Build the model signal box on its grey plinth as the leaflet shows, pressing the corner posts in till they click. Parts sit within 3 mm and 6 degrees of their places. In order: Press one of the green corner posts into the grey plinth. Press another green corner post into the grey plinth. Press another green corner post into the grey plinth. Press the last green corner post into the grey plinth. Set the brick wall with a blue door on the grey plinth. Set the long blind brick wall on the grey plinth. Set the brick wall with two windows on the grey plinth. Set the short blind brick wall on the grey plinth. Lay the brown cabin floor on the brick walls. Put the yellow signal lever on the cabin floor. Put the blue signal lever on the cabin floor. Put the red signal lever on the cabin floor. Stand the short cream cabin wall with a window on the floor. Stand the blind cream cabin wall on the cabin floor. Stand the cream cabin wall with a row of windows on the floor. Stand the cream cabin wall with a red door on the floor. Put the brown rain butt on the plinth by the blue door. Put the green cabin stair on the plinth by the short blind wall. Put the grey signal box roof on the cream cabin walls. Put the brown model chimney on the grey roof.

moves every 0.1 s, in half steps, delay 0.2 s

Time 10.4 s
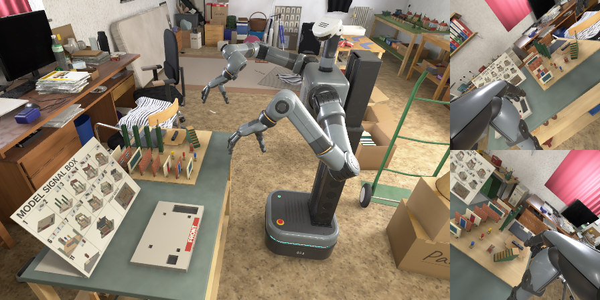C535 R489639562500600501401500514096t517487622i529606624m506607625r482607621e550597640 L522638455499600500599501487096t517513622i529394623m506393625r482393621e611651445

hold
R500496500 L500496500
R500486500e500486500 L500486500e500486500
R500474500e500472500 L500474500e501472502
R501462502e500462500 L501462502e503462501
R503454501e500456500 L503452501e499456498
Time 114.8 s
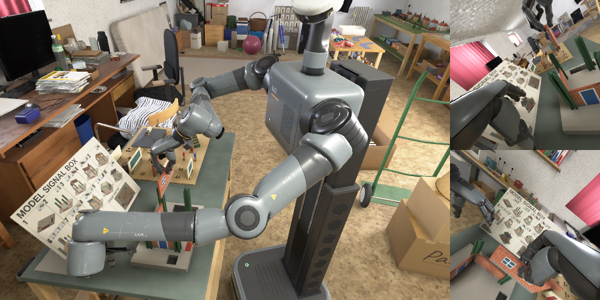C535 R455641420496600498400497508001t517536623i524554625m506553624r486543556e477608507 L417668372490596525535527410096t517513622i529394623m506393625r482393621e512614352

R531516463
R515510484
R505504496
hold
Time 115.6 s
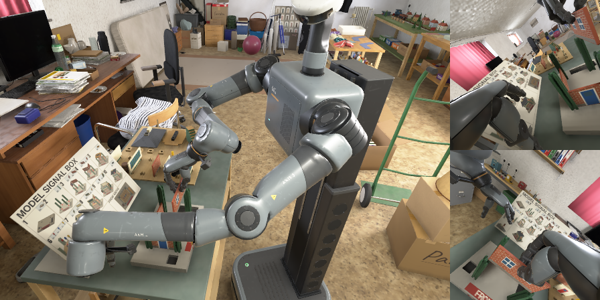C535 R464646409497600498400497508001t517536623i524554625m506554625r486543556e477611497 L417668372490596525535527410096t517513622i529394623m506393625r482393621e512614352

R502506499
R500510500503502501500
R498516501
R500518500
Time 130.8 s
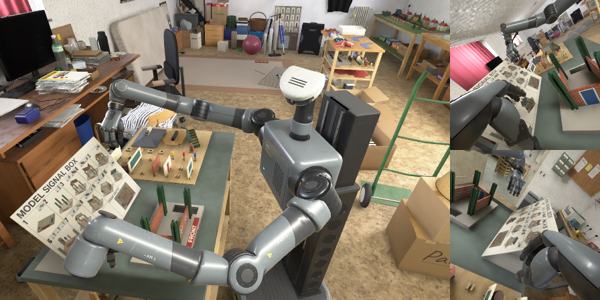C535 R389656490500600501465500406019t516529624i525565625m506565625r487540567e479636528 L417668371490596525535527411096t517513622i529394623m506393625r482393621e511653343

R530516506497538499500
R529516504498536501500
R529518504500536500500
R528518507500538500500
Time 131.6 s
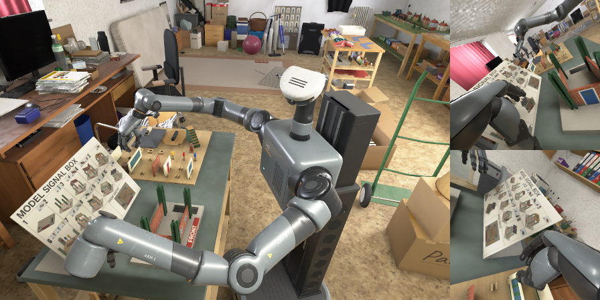C535 R402664493500600501419500441019t516529624i525565625m506565625r487540567e498640549 L417668372490596525535527410096t517513622i529394623m506393625r482393621e511653343

R528518507500538500500e528492519
R528518507500538500500e525492516
R528520507500538500500e523488515
R526522507500538500500e519490512
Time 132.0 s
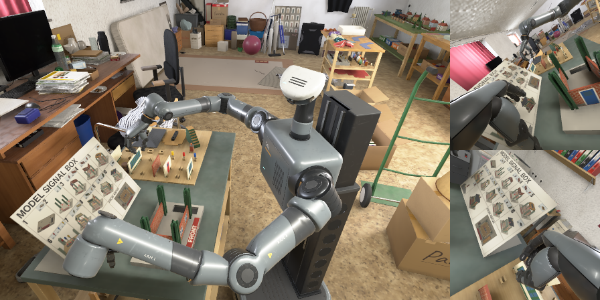C535 R408668495500600500406500467019t516529624i525565625m506565625r487540567e505637554 L417668372490596525535527410096t517513622i529394623m506393625r482393621e511652343

R528522507500538500500
R530522506500536500500
R528524507500534500500
R525526505500528500500
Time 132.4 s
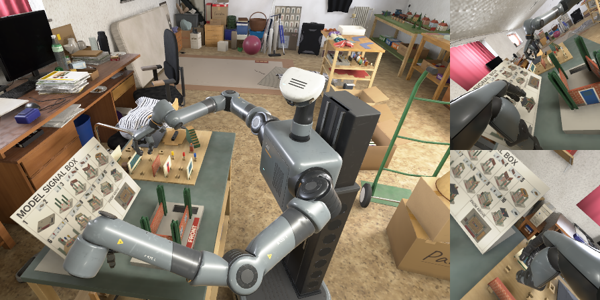C535 R414673496499600500400499495019t516529624i525565625m506565625r487540567e509636556 L417668372490596525535527410096t517513622i529394623m506393625r482393621e511653343

R527530505499516498500
R525528505
R514516503
hold
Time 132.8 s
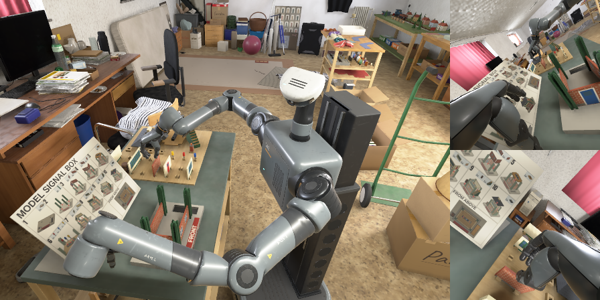C535 R420679498500600500401500512019t516529624i525565625m506565625r487540567e512635558 L417668372490596525535527410096t517513622i529394623m506393625r482393621e511653343

hold
hold
R500500500e500502500 Le502496499
hold
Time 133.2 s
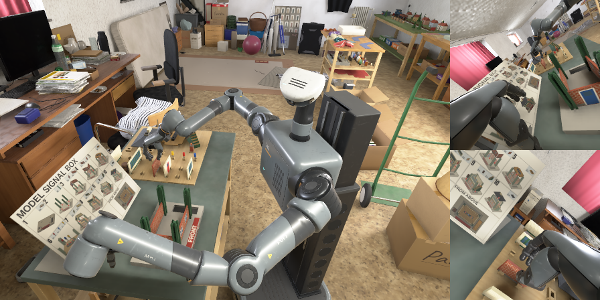C535 R421681498500600500401500512019t516529624i525565625m506565625r487540567e512635558 L417668372490596525535527410096t517513622i529394623m506393625r482393621e511653343

Re500496500 Le502494499
L500502500
Re500492500 Le503492501
Re500488500 Le503488501
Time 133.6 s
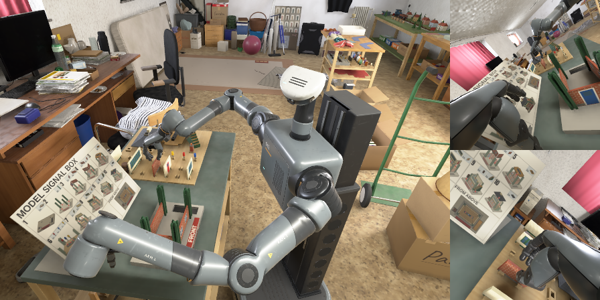C535 R421680498500600500401500512019t516529624i525565625m506565625r487540567e512635558 L417668372490596525535527410096t517513622i529394623m506393625r482393621e512652343

Re500486500 Le503486501
R500502500e500488500 Le504488500
R500502500e499488498 Le504486500
Re499486498 Le503482503
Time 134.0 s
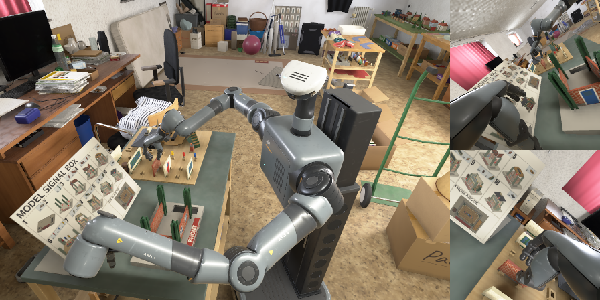C535 R421681498500600500401500512019t516529624i525565625m506565625r487540567e512632558 L417668372490596525535527410096t517513622i529394623m506393625r482393621e512649343

Re499484498 Le503480503
Re499482498 Le505480502
Re499482498 Le505478502
Re499482498 Le504476505
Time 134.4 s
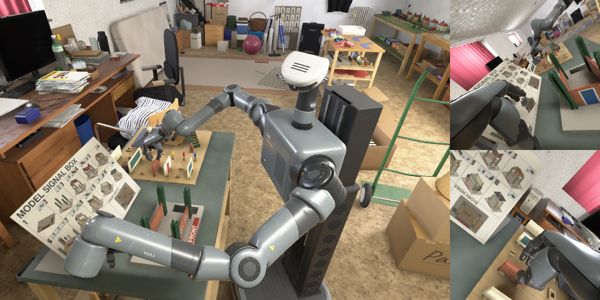C535 R421681498500600500401500512019t516529624i525565625m506565625r487540567e512628558 L417668372490596525535527410096t517513622i529394623m506393625r482393621e513645343

Re500484496 Le504476505
R500502500501502502500e500484496 Le504474505
Re500482496 Le504472505
R500500500500500500500e500482496 Le502472506
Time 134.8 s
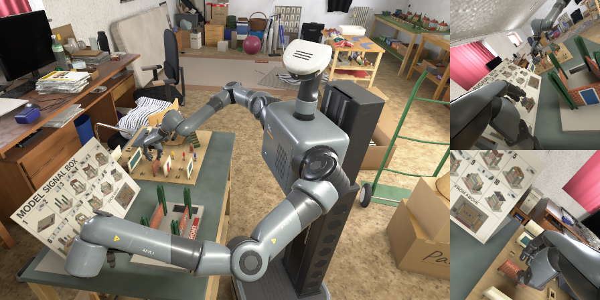C535 R421681498500600500401500512019t516529624i525565625m506565625r487540567e512625557 L417668372490596525535527410096t517513622i529394623m506393625r482393621e514640345

Re500482496 Le502472506
Re500482496 Le503472508
Re502482495 Le501470508
Re502482495 Le501468508
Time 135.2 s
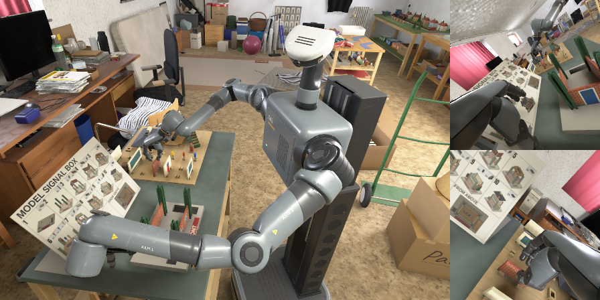C535 R421681498500600500401500512019t516529624i525565625m506565625r487540567e512620556 L417668372490596525535527410096t517513622i529394623m506393625r482393621e514633346

Re502482493 Le499468509
Re502482493 Le499468509
Re502482493 Le497468510
Re502482493 Le498468511
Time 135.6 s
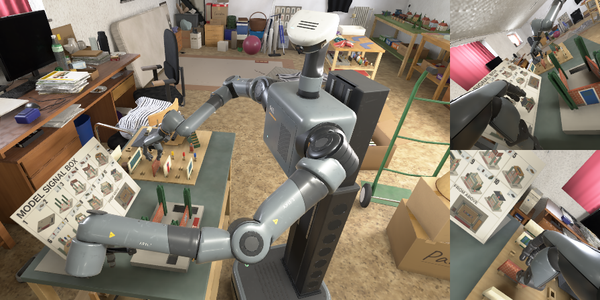C535 R421681498500600500401500512019t516529624i525565625m506565625r487540567e513616554 L417668372490596525535527410096t517513622i529394623m506393625r482393621e514626348

Re502482493 Le496466512
Re503482490 L500498500e496464512
Re503482490 Le494462513
Re503482490 Le492460514
